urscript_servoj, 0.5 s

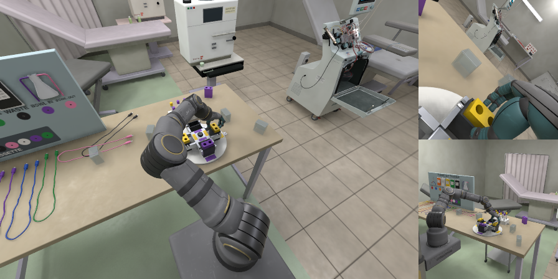R joints -36 59 -68 88 19 52 68, 523 -177 84, 0 -3 -100, -1 -100 3, 38, tips 12 14 104, 18 65 105, 3 65 105. Torso joints 551. Base. Camera 9 122 672, 58 -30 -76, -46 -89 0
servoj([-0.6271, 1.0328, -1.1860, 1.5416, 0.3373, 0.9003, 1.1882])
rq_move(135)
set_thumb([0.012, 0.014, 0.104])
set_index([0.018, 0.065, 0.105])
set_middle([0.003, 0.065, 0.105])
set_torso([0.551])
set_base([0.000, 0.000, 0.0000])

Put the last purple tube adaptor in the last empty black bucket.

servoj([-0.6255, 0.9988, -1.2008, 1.5118, 0.3173, 0.9271, 1.1551])
rq_move(121)
set_thumb([0.013, 0.012, 0.104])
set_index([0.018, 0.067, 0.106])
set_middle([0.003, 0.067, 0.105])
